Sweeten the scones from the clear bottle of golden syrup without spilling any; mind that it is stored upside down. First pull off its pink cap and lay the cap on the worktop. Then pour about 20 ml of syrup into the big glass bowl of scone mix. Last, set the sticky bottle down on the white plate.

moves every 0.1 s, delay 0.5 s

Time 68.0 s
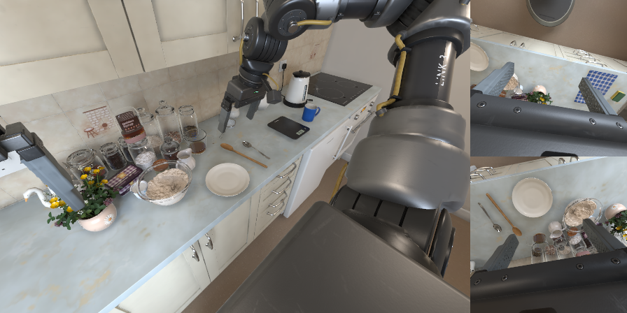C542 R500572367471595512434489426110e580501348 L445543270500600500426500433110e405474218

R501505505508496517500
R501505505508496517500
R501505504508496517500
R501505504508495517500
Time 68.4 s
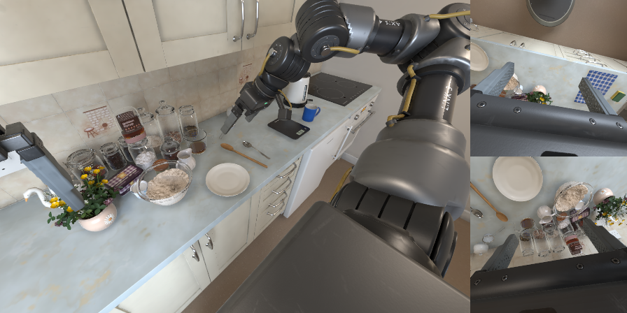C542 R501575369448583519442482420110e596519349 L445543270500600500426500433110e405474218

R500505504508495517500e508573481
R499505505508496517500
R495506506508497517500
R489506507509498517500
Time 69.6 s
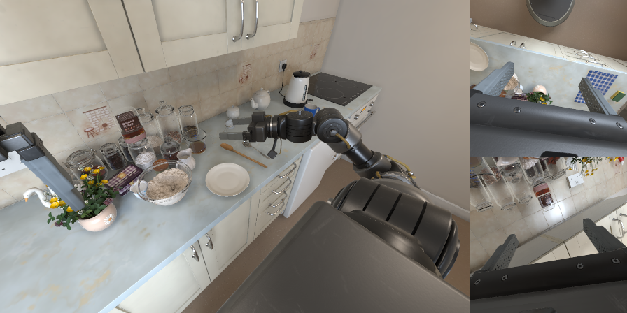C542 R491583377406518529469484406110e606599333 L445543270500600500426500433110e405474218

R451511514502508500500
R451511514502508499500
R451511514503509499500
R451510514503509500500
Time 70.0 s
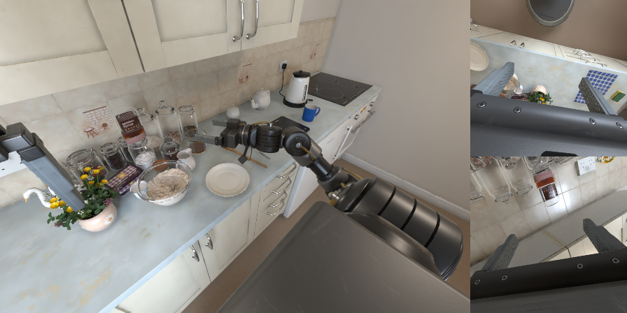C542 R471588384408508538462488408110e586616336 L445543270500600500426500433110e405474218

R451511514503509500500
R452511514502508500500
R452511514502509499500
R453511515503509500500
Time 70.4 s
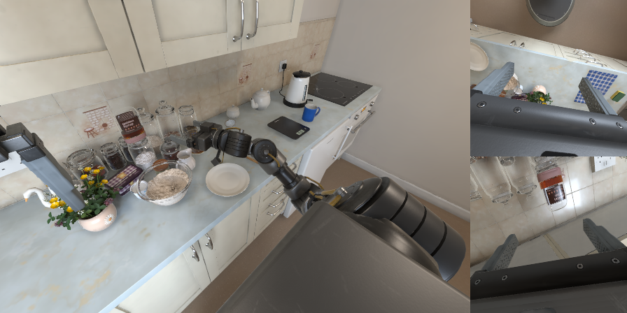C542 R451592390412506548452492413110e561627336 L445543270500600500426500433110e405474218

R452511515503509500500
R453511515503509500500
R457509513502508500500
R463508512502507500500
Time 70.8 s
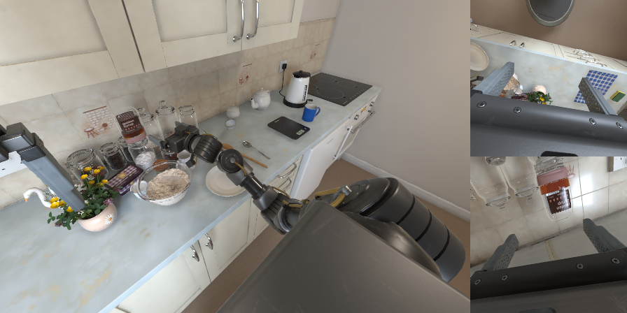C542 R431597396418504558442495419110e536632330 L445543270500600500426500433110e405474218

R472506510502506500500
R480505508501504500500
R489503505500503500500
hold
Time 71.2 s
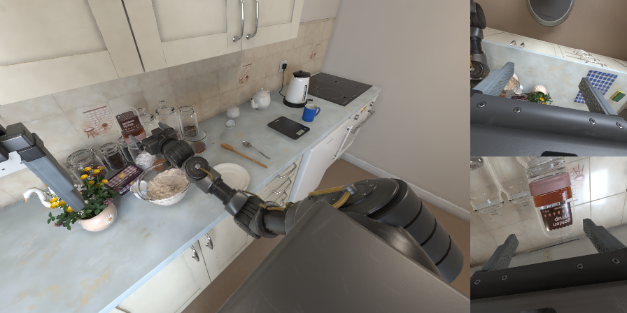C542 R411601402426501567433499426110e514630326 L445543270500600500426500433110e405474218

hold
R501500501
hold
R499500502
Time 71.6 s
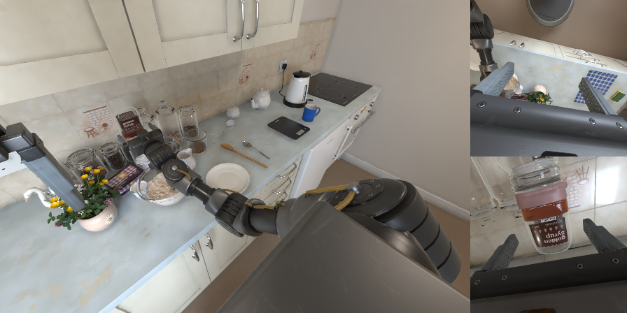C542 R400603406431500572428500431110e501624324 L445543270500600500426500433110e405474218

R496501506500499500500
R491501512
R484502520500499500500
R480502523500499500500
R480501521
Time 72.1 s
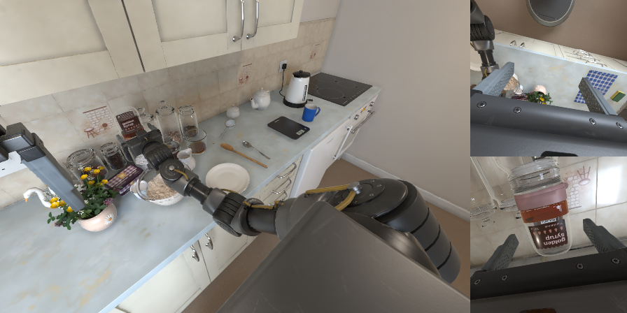C542 R399604406431500573427500431110e499623324 L445543270500600500426500433110e405474218

R483500517
R488499512
R493499508
R496500503
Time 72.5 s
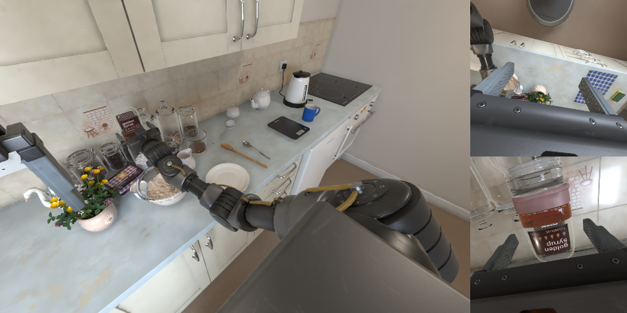C542 R395604411431500572428500431110e495619327 L445543270500600500426500433110e405474218

hold
R500500500
R500499500500500500460
R500500500500500500460
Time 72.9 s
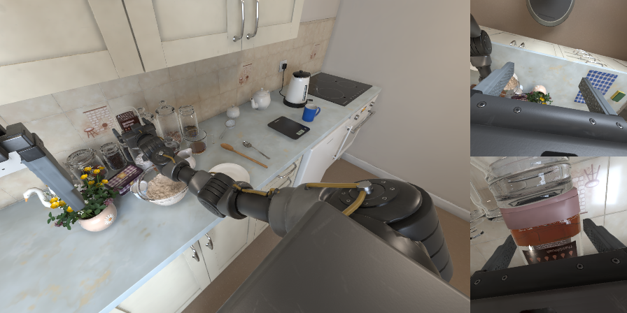C542 R388605418430500572428500430110e488608331 L445543270500600500426500433110e405474218

R500500500500500500460
R500500500500500500460
R500499500500500500460
R500499500500500500490
R500499500500500500490
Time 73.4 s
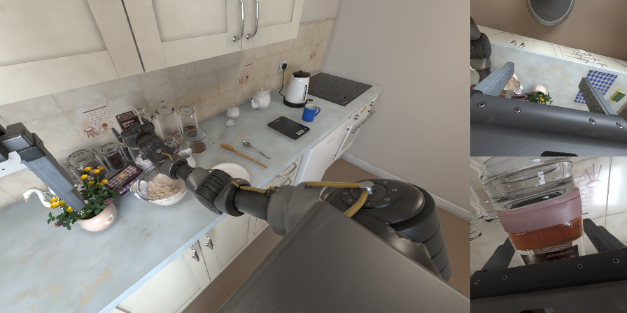C542 R387605419430500572428500430110e487606332 L445543270500600500426500433110e405474218

R500499500500500500490
hold
hold
R499499500
hold
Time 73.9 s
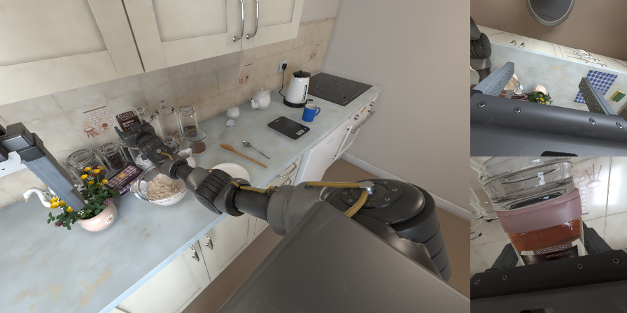C542 R387605419430500572428500430087e487606332 L445543270500600500426500433110e405474218

hold
hold
hold
R501500500
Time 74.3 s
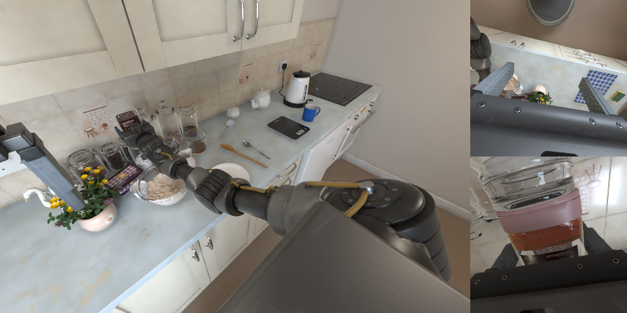C542 R387605419430500572428500430087e487606332 L445543270500600500426500433110e405474218

R501499499
R501499499
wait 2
R500493500501500499500
R501487499503499497500
R504481495507499494500
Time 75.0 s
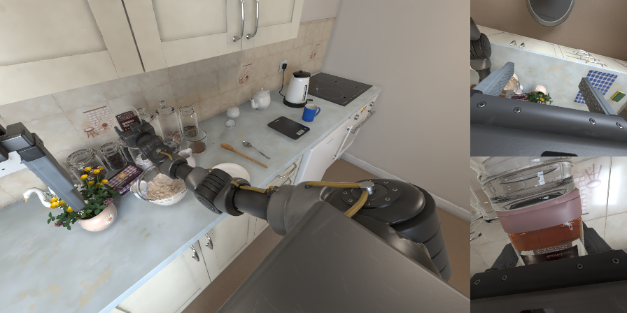C542 R387605419430500572428500430087e486606332 L445543270500600500426500433110e405474218

R509482491511498490500
R513485488513498488500
R514490485514497487500
R514493484515497487500
R514494484515497487500
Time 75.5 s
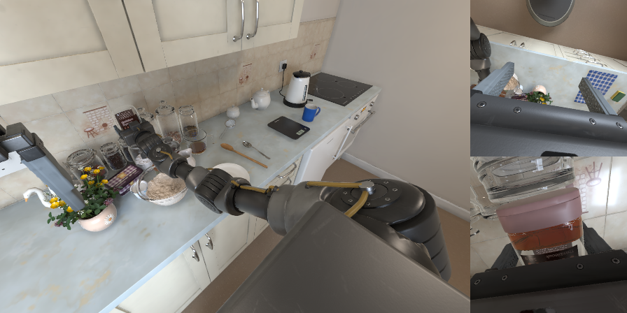C542 R387602419430500571429503430087e487606333 L445543270500600500426500433110e405474218

R514495484516497487500
R513495484516496487500
R513496484516496487500e526504512
R512497484516497487500e524503512
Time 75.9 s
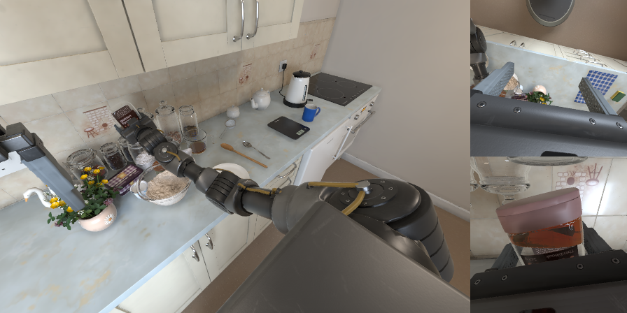C542 R391596415428500569433526430087e495611335 L445543270500600500426500433110e405474218

R511498484516498488500e522502510 L500502502500498499500
R510499483516497489500e520502508 L500504504501495498500e497501500
R509500483516497489500 L499507508501491497500e496502500
R508502483517497489500 L499510510501488495500e492506503
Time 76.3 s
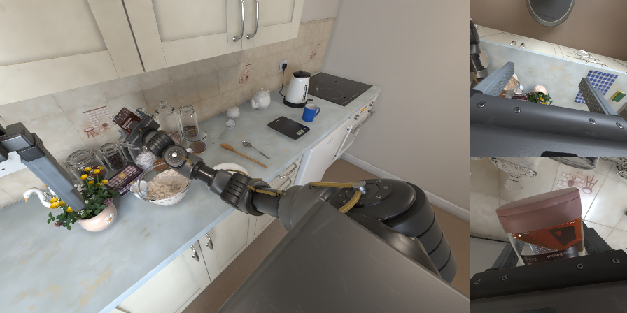C542 R397594408425499566444553436087e506616338 L445543270500600500426500433110e405474218

R508501483517497489500 L499513514501485494500
R508502483517497489500 L499515517502483493500
R508502483517497489500 L499516518502482492500
R508503483517498489500 L499516518502482492500
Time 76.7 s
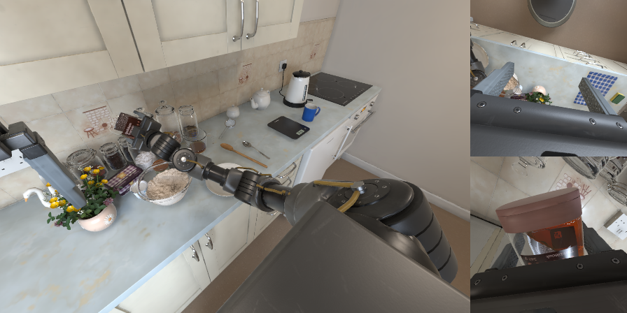C542 R402594401422498562458575449087e515617342 L445544271501600501428501430110e404474218

R508502483517498489500 L499515518502482492500
R508501482517497489500 L499515517502482493500e480523513
R509501483517497489500 L499515517502481493500
R508501483516497489500 L499516518502481493500
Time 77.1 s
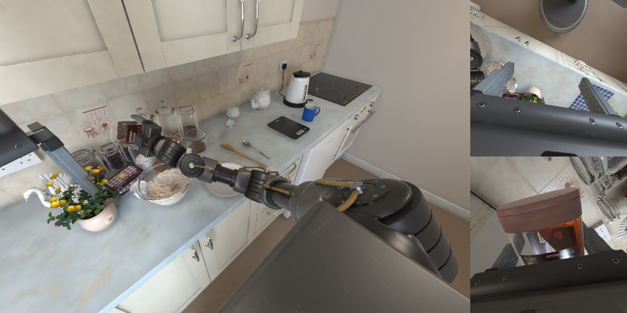C542 R405594394419496558473591468087e522617345 L445549276509600503444508417110e399478221

R508502483516497489500 L499515519502482492500
R508502482517497489500 L498515518502482492500
R508503482517497490500 L498515518502482493500
R509503482517497490500 L498515518502482493500
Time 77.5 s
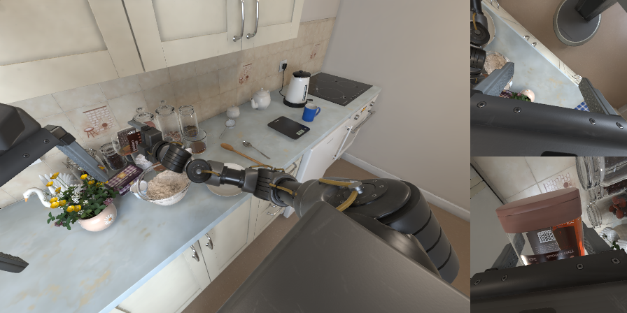C542 R409596387416496555489599491087e529617347 L445555284518598509469515406110e392487227

R509503482517497490500 L498516519502482493500
R510504482517498490500 L498515519502482492500
R509505480518497491500 L498515519502481492500
R510506480518497491500 L497515518502481493500
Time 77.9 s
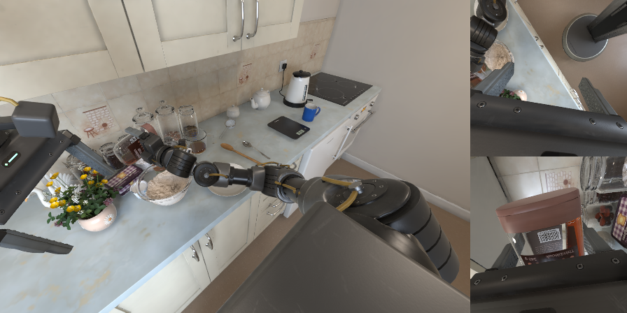C542 R412597379414497550506599515087e535615349 L444562292525595517497519402110e385496231

R510508479518497491500 L497516518503481493500
R511508478518497492500 L498515518503482493462
R511508478518497493500e510503497 L498515519502482492500
R511509478518497493500e510503497 L497515519502482492500
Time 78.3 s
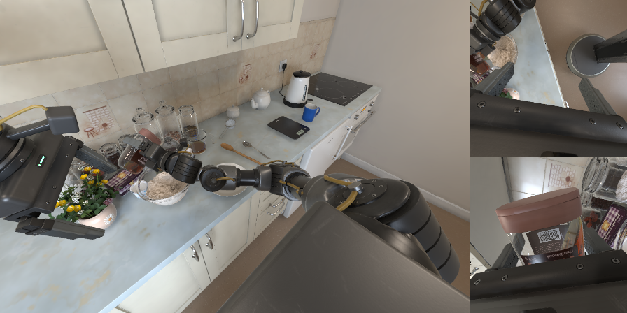C542 R416598372411499547519590539087e540614350 L443568300530592527524520405110e380504234

R511509478518497493500e510504496 L497515519502482493500
R511510478519497493500e510505495 L497515518502482493500
R511509478519497493500 L497515518502481493500
R511509477519497493500 L497515518502481492500
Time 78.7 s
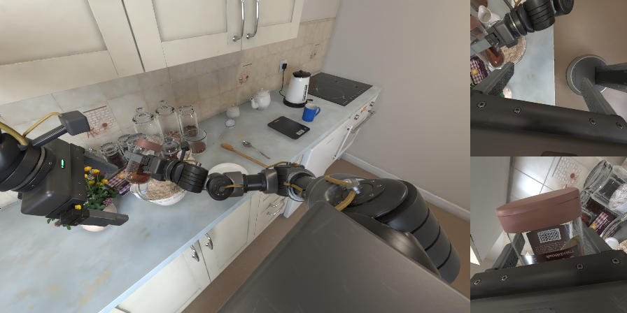C542 R420601364409499542528574562087e545615350 L442575308531587538551518416110e377512237

R511509477518497492500 L496515519502482493500e501513509
R511510478518497492500 L496515518502482493500
R510510478519497493500 L497513516502484494500
R511510479518497493500 L498511513501487494500
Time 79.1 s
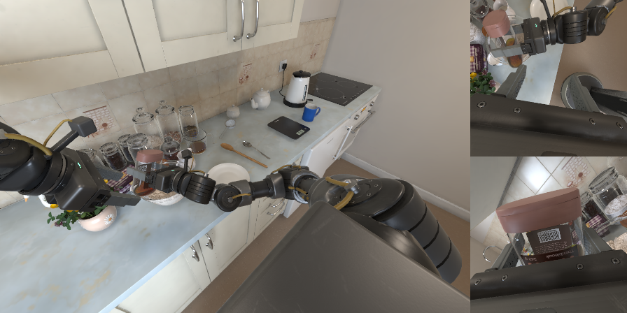C542 R425606354408498538532552580087e549616348 L441581316529583547573513432072e376519241

R509507482514498494500 L498508509501490496500
R506506487511499496500 L498506506501493497500
R503502492506499498500 L499503503501496499500
hold
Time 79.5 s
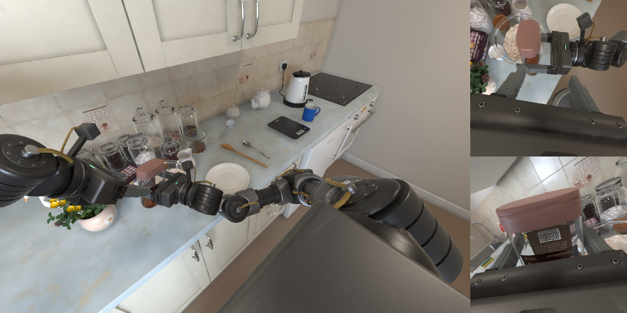C542 R429609345406499534532525591087e553618346 L439587324524579556589506454072e376525245

hold
R500500500
hold
hold
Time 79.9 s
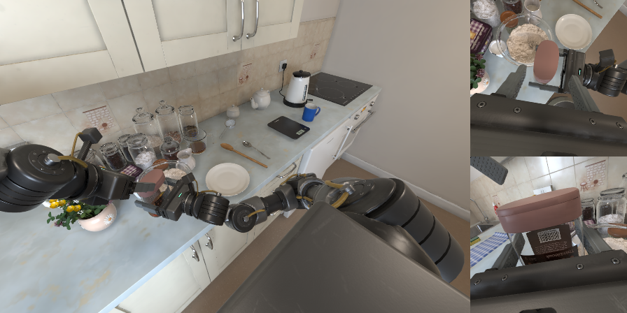C542 R433613338405500531531502595087e556621343 L438591328520577561595500468072e377529248

hold
R499500500
hold
hold
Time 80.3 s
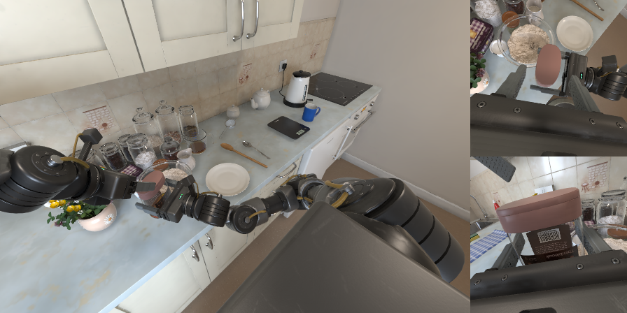C542 R433613337405500530530500595087e557621343 L438591328519577561595500470072e377529248

hold
L501503503
L502508507
L503515511
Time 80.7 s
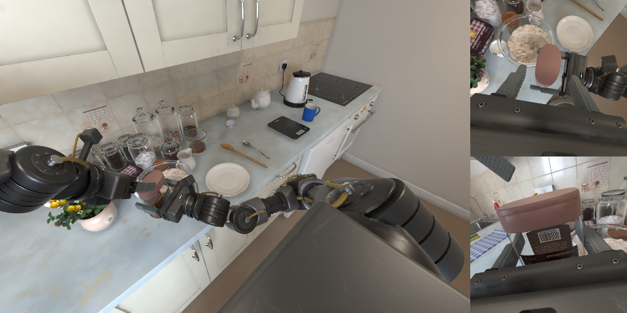C542 R433613337405500530530500595087e557621343 L438591328519577561595500470072e377529248

L504518514
L504517514
L503514512
L502510508
